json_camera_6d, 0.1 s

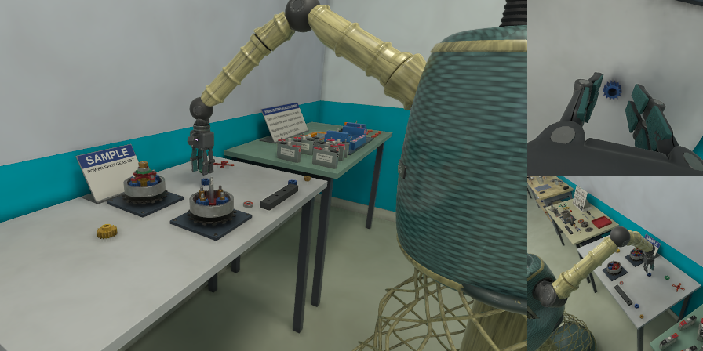R -240 -30 1316, -4 94 33, -78 -24 58, 48. Base. Camera 483, 3 -94 -33
{"arm": {"position": [-0.240, -0.030, 1.316], "rotation": [-0.625, 0.236, -0.744, -0.779, -0.239, 0.579], "gripper": 0.048}, "base": [0.000, 0.000, 0.000]}

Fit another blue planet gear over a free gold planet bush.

{"arm": {"position": [-0.240, -0.023, 1.318], "rotation": [-0.622, 0.237, -0.747, -0.782, -0.238, 0.576], "gripper": 0.048}, "base": [0.000, 0.000, 0.000]}
